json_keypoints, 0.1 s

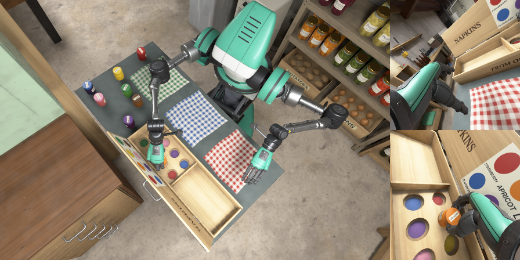R 713 -33 79, 0 0 -100, 82 57 0, 41, tips 16 16 125, 24 73 126, 6 72 125, -10 43 56, -22 42 51. L 522 328 155, 35 2 -94, -94 -7 -35, 96, tips 15 12 123, 21 -106 124, 4 -106 125, -13 -107 122, -28 -104 102. Base. Camera 902 237 1264, -33 -18 -93, -59 81 5
{"right": {"points": [713.4, -32.4, 198.7, 687.6, -50.1, 78.8, 738.1, -15.0, 78.5], "thumb": [16.0, 15.7, 124.6], "index": [24.4, 72.7, 125.6], "middle": [6.3, 71.7, 125.2], "ring": [-10.0, 42.7, 55.9], "little": [-21.7, 41.8, 50.7]}, "left": {"points": [481.1, 326.3, 267.4, 468.2, 324.1, 134.8, 576.7, 332.7, 174.9], "thumb": [15.1, 12.0, 123.1], "index": [21.1, -105.7, 124.2], "middle": [4.0, -106.2, 125.3], "ring": [-12.5, -106.9, 121.5], "little": [-28.1, -104.4, 102.2]}, "base": [0.0, 0.0, 0.000]}

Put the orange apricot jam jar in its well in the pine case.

{"right": {"points": [713.3, -33.1, 194.1, 693.3, -46.3, 74.3, 731.4, -19.9, 74.0], "thumb": [17.2, 36.9, 120.4], "index": [22.9, 62.0, 123.4], "middle": [5.9, 62.1, 122.1], "ring": [-10.1, 43.0, 55.8], "little": [-21.3, 41.8, 50.6]}, "left": {"points": [480.9, 326.3, 267.5, 468.0, 324.1, 134.8, 576.5, 332.7, 174.9]}}
